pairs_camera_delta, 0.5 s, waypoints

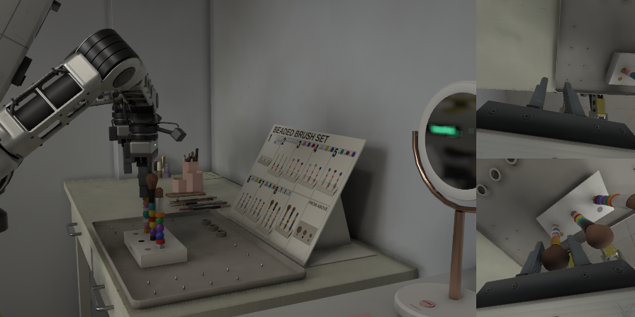R -216 73 1188, 0 99 16, 2 16 -99, 44. L -300 25 1376, 1 99 16, 24 15 -96, 30. Base. Camera 1147, 0 -99 -16

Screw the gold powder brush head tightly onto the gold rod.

R: position x=+0 y=+0 z=+0 rotation rx=+0.2 ry=+35.5 rz=+5.7 grip=-44 | L: position x=+1 y=+0 z=-1 rotation rx=+0.1 ry=-0.3 rz=+0.2 | base forward=+0 left=+0 turn_left=+0.0
